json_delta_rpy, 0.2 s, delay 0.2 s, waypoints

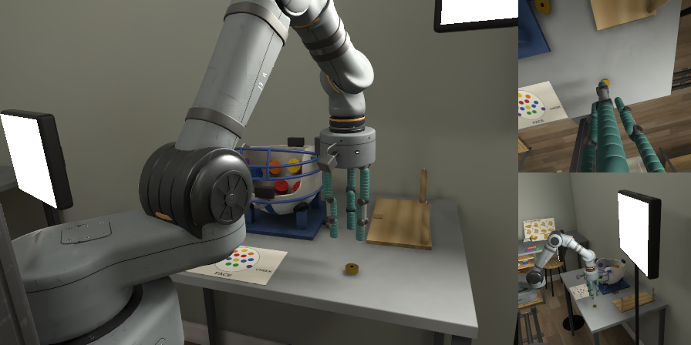R 515 -222 97, 0 -1 -100, 50 -87 1, 42. Base. Camera -197 -346 437, 88 38 -29, 38 -92 -7

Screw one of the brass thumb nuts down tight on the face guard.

{"arm": {"position": {"x": 0.2, "y": -2.2, "z": -0.3}, "rotation": {"roll": 0.3, "pitch": 0.0, "yaw": 0.0}, "grip": 0.32}, "base": {"forward": 0.0, "left": -1.0, "turn_left": 0.0}}
